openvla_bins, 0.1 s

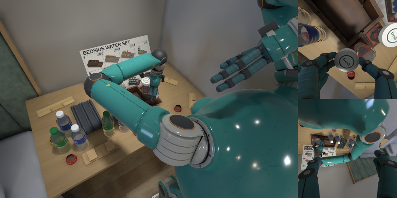R 185 -66 416, -69 41 59, -44 42 -80, 126, tips 0 -75 146, 12 74 147, -12 74 147. L 25 -31 902, -8 65 76, 21 -73 65, 51, tips 0 34 145, 12 -33 147, -12 -35 147. Base. Camera 775, 9 -66 -75

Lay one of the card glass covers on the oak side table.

128 128 128 128 128 128 255 128 128 128 128 128 128 128 128 128 126 143 128 128 128 128 73 128 128 128 128 128 128 128 128 128 128 128 128
